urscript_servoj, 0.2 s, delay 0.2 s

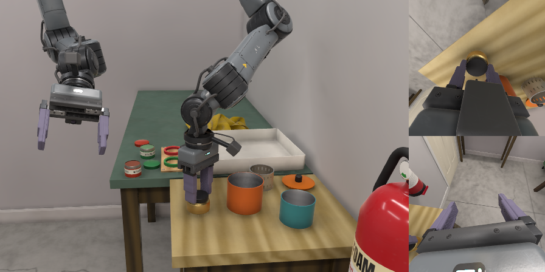R joints -9 -7 -26 100 27 -35 151, 520 -60 226, 82 7 -57, 23 -95 21, 94. L joints 27 29 -58 75 -63 -46 -26, 394 183 45, 0 0 -100, -72 69 0, 47. Torso joints 786. Base. Camera 1159 114 464, -94 10 -34, 10 99 1
servoj([-0.1625, -0.1193, -0.4530, 1.7491, 0.4784, -0.6151, 2.6387]) # right
rq_move(0) # right
servoj([0.4692, 0.4987, -1.0081, 1.3097, -1.0913, -0.8110, -0.4480]) # left
rq_move(126) # left
set_torso([0.786])
set_base([0.000, 0.000, 0.0000])

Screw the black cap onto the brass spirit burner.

servoj([-0.1639, -0.1189, -0.4534, 1.7517, 0.4792, -0.6171, 2.6377]) # right
servoj([0.6176, 0.5405, -1.2841, 1.3174, -1.0286, -0.6648, -1.1731]) # left
rq_move(153) # left
set_base([0.000, 0.000, 0.0001])
